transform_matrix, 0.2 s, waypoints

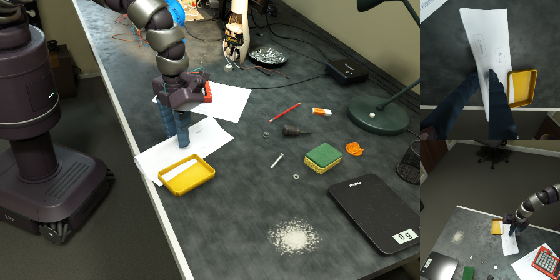R 761 -137 24, 18 -7 -98, 91 -37 19, 26. Camera 1069 -870 713, -23 73 -65, 93 36 8
matrix: 0.380 0.907 0.182 0.761 0.925 -0.374 -0.067 -0.137 0.007 0.194 -0.981 0.024; gripper: 0.026

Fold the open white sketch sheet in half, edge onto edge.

matrix: 0.380 0.907 0.180 0.761 0.925 -0.374 -0.066 -0.137 0.007 0.192 -0.981 0.023; gripper: 0.020
